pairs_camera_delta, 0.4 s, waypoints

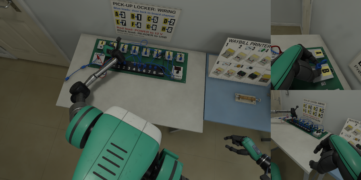R 472 271 794, -54 11 84, -16 -99 3, 12, tips 15 28 124, 15 66 126, 6 44 74, -10 40 66, -21 39 60. L -183 -330 1159, 9 -45 89, 99 15 -3, 4, tips 14 -33 125, 16 -59 126, 7 -45 62, -10 -43 56, -22 -42 51. Base. Camera 1061, 0 -32 -95

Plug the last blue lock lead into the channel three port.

R: position x=+0 y=+0 z=+0 grip=-1 thumb thumb_x=+0 thumb_y=+0 thumb_z=+0 index index_x=+0 index_y=+0 index_z=-1 middle middle_x=+0 middle_y=+0 middle_z=+0 ring ring_x=+0 ring_y=+1 ring_z=-1 little little_x=+0 little_y=+0 little_z=+0 | L: position x=+1 y=+3 z=+3 rotation rx=+1.9 ry=+2.9 rz=-2.2 grip=-4 thumb thumb_x=+3 thumb_y=-13 thumb_z=-4 index index_x=+2 index_y=+14 index_z=-5 middle middle_x=+0 middle_y=+0 middle_z=+0 ring ring_x=+0 ring_y=+0 ring_z=+0 little little_x=+0 little_y=+0 little_z=+0 | base forward=+0 left=+0 turn_left=+0.0
